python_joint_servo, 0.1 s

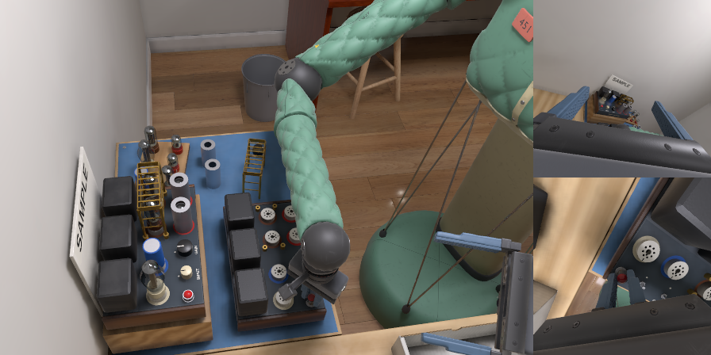R joints 56 10 -72 88 -124 98 -137, 732 156 80, 0 0 -100, 45 -89 0, 19. L joints -33 99 31 123 7 4 -69, 736 369 518, 74 -66 -12, -57 -71 40, 110. Torso joints 784. Base. Camera 1064 508 1061, -31 -54 -78, -89 45 4
right.servo_j([0.980, 0.179, -1.257, 1.537, -2.170, 1.712, -2.394])
right.gripper.move(0.019)
left.servo_j([-0.581, 1.732, 0.535, 2.143, 0.117, 0.077, -1.201])
left.gripper.move(0.110)
torso.move(0.784)
base.move(0.000, 0.000, 0.000)

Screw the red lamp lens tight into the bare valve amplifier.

right.servo_j([0.977, 0.180, -1.261, 1.531, -2.173, 1.703, -2.397])
right.gripper.move(0.013)
left.servo_j([-0.582, 1.731, 0.536, 2.143, 0.117, 0.078, -1.201])
